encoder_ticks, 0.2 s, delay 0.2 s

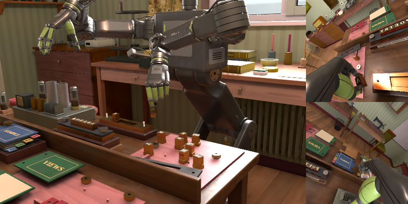R joints 93 28 -65 92 -120 97 -124, 562 -104 288, 0 0 -100, 100 0 0, 96, tips 15 -12 123, 21 106 124, 4 106 125, -13 107 122, -28 104 102. L joints 101 37 -110 133 60 -101 134, 394 167 100, 0 1 -100, -79 -62 -1, 8, tips 15 -31 124, 15 -63 125, 7 -45 63, -10 -43 56, -22 -41 51. Torso joints 379. Base. Camera 1055 902 375, -65 -72 -25, -74 67 -3
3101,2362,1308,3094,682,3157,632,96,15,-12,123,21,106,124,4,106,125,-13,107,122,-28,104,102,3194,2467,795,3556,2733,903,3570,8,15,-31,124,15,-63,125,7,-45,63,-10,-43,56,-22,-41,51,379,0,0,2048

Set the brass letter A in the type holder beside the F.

3102,2363,1309,3095,682,3157,632,96,15,-12,123,21,106,124,4,106,125,-13,107,122,-28,104,102,3187,2329,814,3469,2682,1015,3408,0,16,-38,122,16,-55,123,7,-45,63,-11,-43,56,-21,-41,51,379,0,0,2048
